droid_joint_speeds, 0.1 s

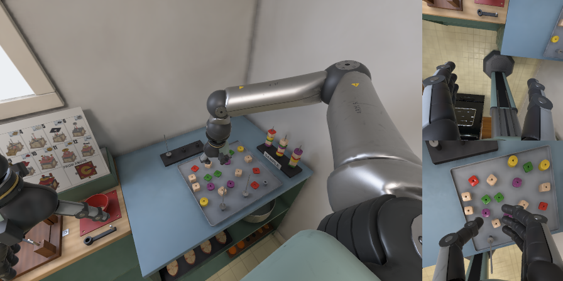R joints 105 54 -114 115 -74 -15 -111, 535 -315 184, 28 -13 -95, -19 -98 8, 33, tips 0 -26 145, 23 25 147, 0 24 147, -23 25 147. L joints 138 34 -112 130 -69 34 -85, 389 133 365, 0 0 -100, 0 -100 0, 126, tips 0 76 145, 23 -74 147, 0 -74 147, -23 -74 147. Torso joints 845. Base. Head -32 42. Camera 126 -45 728, 63 -39 -67, -53 -85 0

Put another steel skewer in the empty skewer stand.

[0.41, 0.51, -0.31, 0.62, -0.14, 0.03, 0.17, 0.74, 0.000, 0.000, 0.000, 0.000, 0.000, 0.000, 0.000, 0.000, 0.000, 0.000, 0.000, 0.000, 0.00, 0.00, 0.00, 0.00, 0.00, 0.00, 0.00, 0.00, 0.000, 0.000, 0.000, 0.000, 0.000, 0.000, 0.000, 0.000, 0.000, 0.000, 0.000, 0.000, -0.001, 0.000, 0.000, 0.00, 0.00, 0.00]
